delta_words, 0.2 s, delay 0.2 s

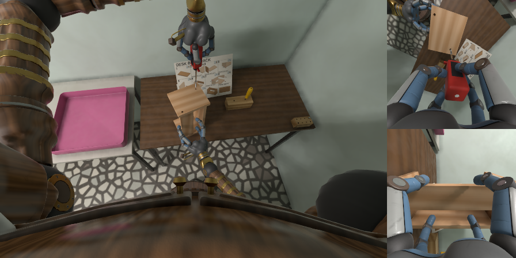R -28 908 428, -43 0 90, 64 -71 30, 144, tips 0 -82 179, 81 0 179, 0 81 179, -82 0 179. L 12 513 586, 1 100 8, -100 1 8, 31, tips 0 25 176, 15 -12 173, -21 -25 176, -34 13 179. Base. Camera 1076, 0 91 42, 100 0 0

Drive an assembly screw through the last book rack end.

R left 9 up 1 away 19 tipaway 0 open 1t500500500i501500500m500501500r499500500 L near 1 tipaway 0 close 15t505472482i472509479m511539475r556492455 B500500500
